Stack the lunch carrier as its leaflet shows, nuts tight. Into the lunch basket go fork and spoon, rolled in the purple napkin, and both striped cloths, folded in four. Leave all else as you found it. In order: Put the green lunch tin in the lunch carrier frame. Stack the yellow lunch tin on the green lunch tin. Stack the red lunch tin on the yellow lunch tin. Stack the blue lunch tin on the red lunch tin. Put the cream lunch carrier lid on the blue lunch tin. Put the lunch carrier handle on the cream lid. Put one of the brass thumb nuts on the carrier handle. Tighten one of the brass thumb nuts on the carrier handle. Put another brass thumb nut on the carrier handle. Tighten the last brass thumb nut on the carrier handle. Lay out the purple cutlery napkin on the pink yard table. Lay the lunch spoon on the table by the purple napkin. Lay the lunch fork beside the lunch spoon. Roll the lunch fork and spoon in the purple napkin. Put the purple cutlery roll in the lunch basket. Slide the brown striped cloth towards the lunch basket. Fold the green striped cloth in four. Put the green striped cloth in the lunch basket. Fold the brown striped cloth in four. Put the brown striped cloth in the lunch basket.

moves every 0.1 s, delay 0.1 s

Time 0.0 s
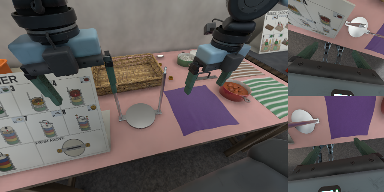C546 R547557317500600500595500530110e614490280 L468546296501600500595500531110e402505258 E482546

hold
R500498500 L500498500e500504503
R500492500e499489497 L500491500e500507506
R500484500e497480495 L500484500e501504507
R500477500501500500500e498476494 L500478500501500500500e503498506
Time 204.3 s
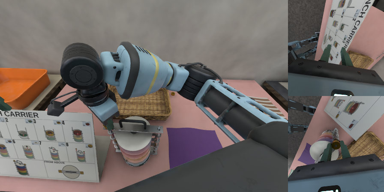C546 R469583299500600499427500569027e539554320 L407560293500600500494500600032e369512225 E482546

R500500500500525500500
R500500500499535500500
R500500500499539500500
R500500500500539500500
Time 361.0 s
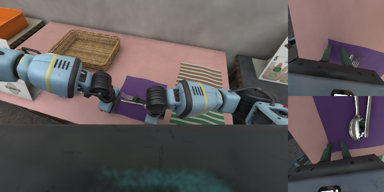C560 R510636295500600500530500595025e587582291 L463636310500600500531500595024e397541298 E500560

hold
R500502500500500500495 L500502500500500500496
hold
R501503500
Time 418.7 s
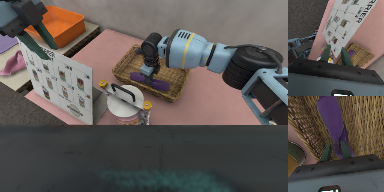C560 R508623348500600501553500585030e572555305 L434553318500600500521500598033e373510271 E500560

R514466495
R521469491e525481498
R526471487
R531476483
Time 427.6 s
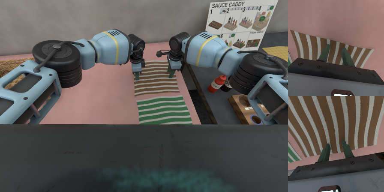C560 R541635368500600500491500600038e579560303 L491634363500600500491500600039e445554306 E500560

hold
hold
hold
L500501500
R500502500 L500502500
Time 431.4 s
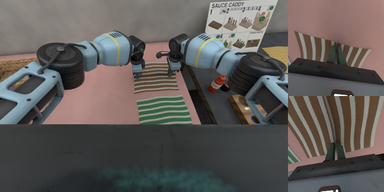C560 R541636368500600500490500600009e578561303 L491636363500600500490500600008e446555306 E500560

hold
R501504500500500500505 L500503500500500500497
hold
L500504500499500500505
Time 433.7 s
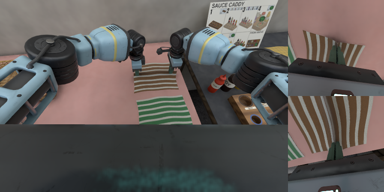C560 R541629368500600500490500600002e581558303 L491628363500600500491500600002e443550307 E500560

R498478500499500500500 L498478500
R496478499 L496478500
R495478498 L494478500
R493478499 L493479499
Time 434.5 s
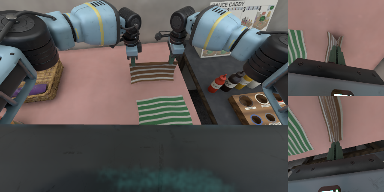C560 R536609367500600500492500600002e582548305 L487608363500600500491500600002e434538308 E500560

R481494500 L480494500
R479498500 L478498500
R477499500 L477499500
R477499500500501500500 L477500500
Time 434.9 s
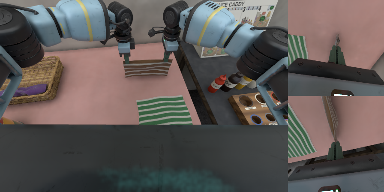C560 R528606367500600500491500600002e576546306 L479605363500600500492500600002e426535307 E500560

R477500500 L477500500
R477500500 L477500500500501500500
R476500500 L476500501
R476500499 L476500501
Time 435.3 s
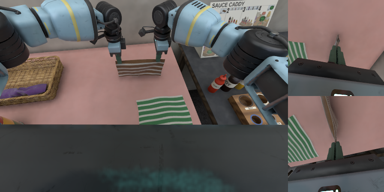C560 R518606367500600500492500600002e566547307 L468605363500600500492500600002e418535306 E500560

R477500499 L476500500
R477500500 L477499500
R477500500500501500500 L478499500e486496495
R480500500 L480500500499501500500e488497495
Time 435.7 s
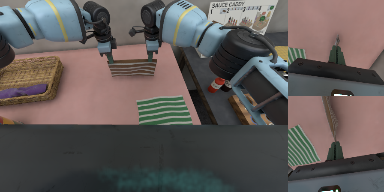C560 R507605367500600500492500600002e556547307 L458605363500600500493500600002e410534304 E500560

R483500500 L483500500e490499496
R487500500 L487500500
R491500500 L491500500
L495500500
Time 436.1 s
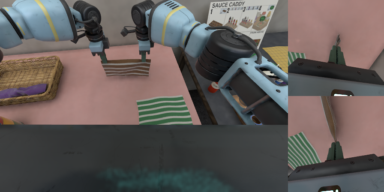C560 R500605366500600500493500600002e547546306 L450604363500600499494501600002e406533302 E500560

hold
R500500501
hold
hold
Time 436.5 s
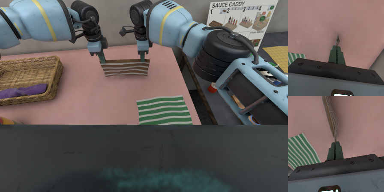C560 R499605367500600500493500600002e545546305 L449604363500600499494501600002e405533302 E500560

hold
hold
hold
hold
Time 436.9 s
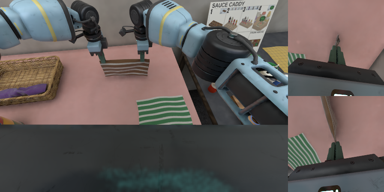C560 R499605367500600500493500600002e545546305 L449604363500600499494501600002e405533302 E500560

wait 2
R500501499 L500501499
R500503497 L501503497501500500500
R501505494501500500500 L501505495502500500500
R501508491502500500500e517501503 L501508492502500500500
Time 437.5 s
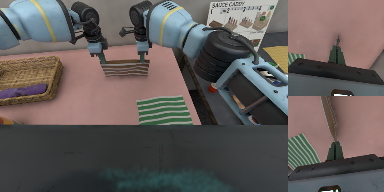C560 R498606366500600500493500600002e546546305 L449605362500600500493500600002e404533301 E500560

R501510489502500500500e520502502 L501510489503499500500
R501511488503500500500 L501511487503500500500
R501513486503500500500 L501513485503500500500
R501511486504500501500 L502512486504500500500
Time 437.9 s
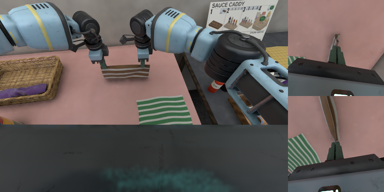C560 R499611361500600504493496600002e554548306 L449610358500600504493496600002e400534300 E500560

R502512485503500501500 L501512486504500500500
R502512485503500500500 L501512486503500500500
R501512485504500500500 L501512486503500501500
R501512486504500500500 L501512485504500501500
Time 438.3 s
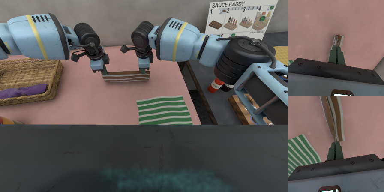C560 R499616354500600510493490599002e563551306 L450615351500600510493490599002e395535297 E500560

R501512486503500500500 L502512485504500500500
R501512486503500501500 L501512486504500500500
R501513486504500501500 L501513486504500500500
R502512486504500500500 L501512487504500500500e496501497
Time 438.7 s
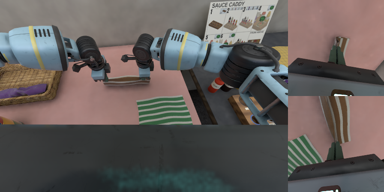C560 R500621348499599515493485599002e568554306 L450621345499599516493484598002e392536295 E500560

R501512486504500500500 L501512486504500500500
R501512486505500500500 L501512486504500501500
R501513486504500500500 L501514486504500501500
R501512487504500501500e506504499 L501512487505500500500
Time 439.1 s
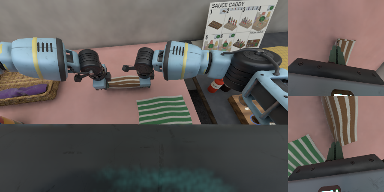C560 R500627342499597522493478597002e572557305 L451626339498598522493478597002e390538294 E500560

R501513487504500501500 L501512487505500500500
R500511488504500500500 L500511488504500500500
R500509490504500500500 L500509491503500501500
R500507493503500500500 L500507493503500501500
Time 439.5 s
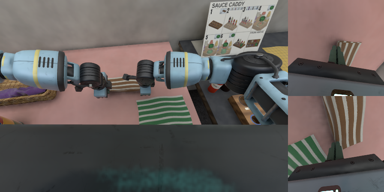C560 R500632337498596528493472596002e574559304 L451631333498596529493471596002e388541293 E500560

R501505495502500500500 L501505495502500500500
hold
L500501499
hold
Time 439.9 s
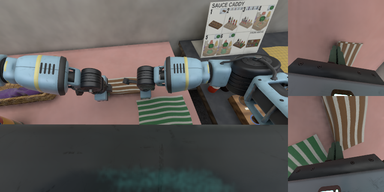C560 R501634335498595531493469595002e575561303 L451633332498595531493469595002e388543292 E500560

L500500500501500500500
hold
hold
R500500500500500500510 L500500500500500500510
R500500500500500500506 L500500500500500500506
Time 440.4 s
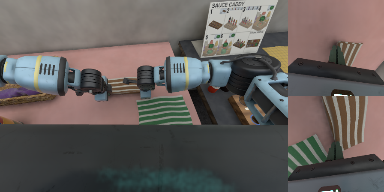C560 R501634335498595531493469595002e575561303 L451633331498595531493469595002e388543292 E500560

R500500500500500500504 L500500500500500500503
R500500499 L500500499
R500500498500500500505 L500499498500500500505
R501500496 L500499496
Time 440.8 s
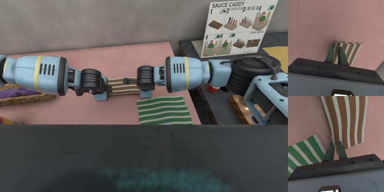C560 R501634335498595531493469595015e575561303 L451633331498595531493469595014e388543292 E500560

R501500494 L500499494
R501499491 L501499491
R501499489 L501499489
R501498488 L501498488e499497499
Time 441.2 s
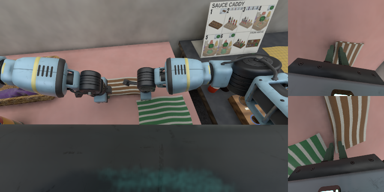C560 R501633332498595531493469595015e576561303 L451633329498595531493469595016e387543292 E500560

R501497488 L501498488
R500498492 L501498493
R500500497 L500500497
hold
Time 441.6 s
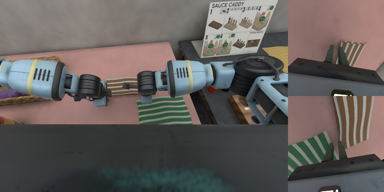C560 R501633328498595531493469595015e577561303 L452632324498595531493469595016e386543291 E500560

hold
R503496496499500500503 L504496496499500500500
R507492491499500500505 L507492491497500500505
R512488487497500500500 L511488487496500500500
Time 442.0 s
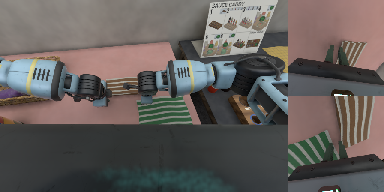C560 R502632326498595530493470595020e578561303 L453631323498595530493470595017e387543291 E500560

R516486484496500500504 L515486484495500500503
R520487483495500499500 L520487482495500500500
R524490483495499499503e523490496 L524490482495500500504
R527494484495499500500e526491494 L527494482495499499500
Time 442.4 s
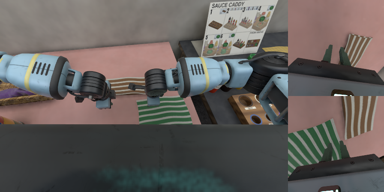C560 R510626319498597524493476597027e585558302 L460625316498597523493477597028e390540294 E500560

R529498485495499500503 L529497483495499499503e524501514
R530500486495498499500 L530500483495499500500e527502515
R530499486495498499504 L531499484496498499503e528504513
R530499486495499499500 L530500484495498499500e527506511
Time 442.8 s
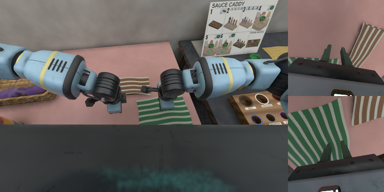C560 R523625312498599517490483598034e597554298 L473624308498599516491484598034e400540300 E500560

R530499486495499499503 L530500484495499500504e528505511
R530500486495498499500 L531500483495499500500
R530500486495498500500 L531500484496498499500
R529502486495499500500 L529502484496498499500
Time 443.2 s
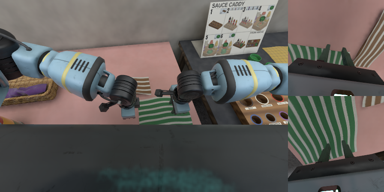C560 R536624306499600510488490599037e610553291 L486624300499600509489491599038e413543304 E500560

R528505485495499499500 L528505483495499499500
R523507487496499499500 L524507485496499499500
R519508489496499499503 L519508487496500499503
R514508491 L514507490497500500500
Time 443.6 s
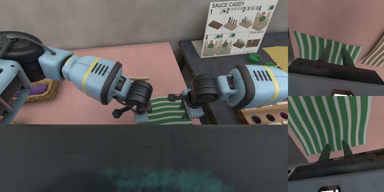C560 R547627300499600503487497599037e620552283 L498626293500600502487498599038e424548307 E500560

R510506493498500500500 L510505494498500500500
L505503497
L502501499
R500500500
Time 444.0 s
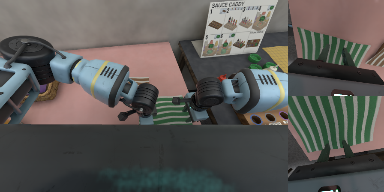C560 R551629298500600500486500599040e623553280 L501628291500600500487500599041e429551307 E500560

hold
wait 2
R500502501 L500502500
R500503501 L499504501
R500506501 L500506501
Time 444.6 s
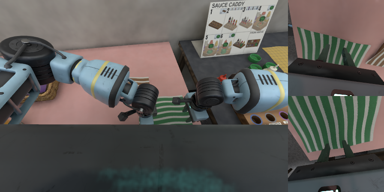C560 R551629298500600500486500599040e623553280 L502628291500600500487500599041e429551307 E500560

R500507501 L500508501
R500508500 L500509500
R499508500 L499508500e501502500
R499508501 L500508500e501501500
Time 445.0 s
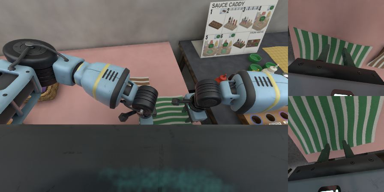C560 R551632298500600500486500599040e623554280 L501631291500600500487500599041e429553306 E500560

R500508502 L500508501
R500506501 L500507501
R500504500 L500504500
hold
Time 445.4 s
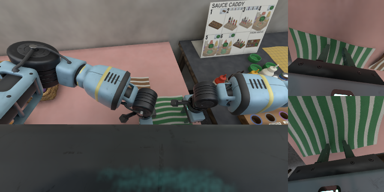C560 R551635298500600500486500599040e622556280 L501635291500600500487500599041e430554306 E500560

hold
hold
R500501500 L500501500
R500502500 L500502500
R500503500 L500502500
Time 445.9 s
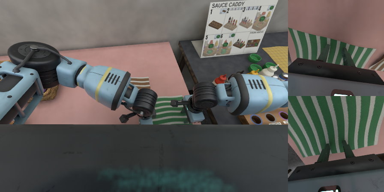C560 R551636299500600500486500599040e622556280 L501635291500600500487500599041e430554306 E500560

R500503500 L500502500500500500497
R500503500500500500497 L500503500
R500503500500500500496
R500503500500500500509
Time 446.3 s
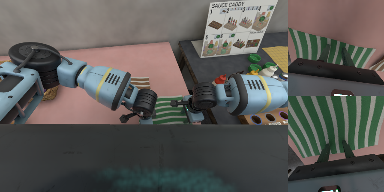C560 R551636299500600500486500599040e622556280 L501636292500600500487500599038e430555306 E500560

hold
R500503500500500500495 L500502500500499500496
hold
hold
